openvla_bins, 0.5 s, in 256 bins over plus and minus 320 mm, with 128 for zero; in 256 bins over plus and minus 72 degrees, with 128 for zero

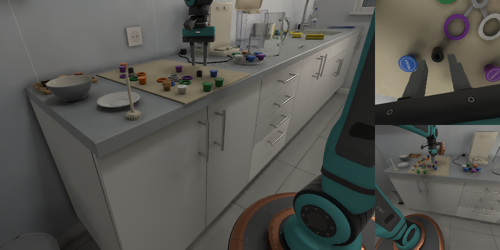R 44 -237 802, 4 88 47, -98 -7 21, 33. Camera 1085, -3 -88 -47

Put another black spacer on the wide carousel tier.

128 132 130 128 128 128 76
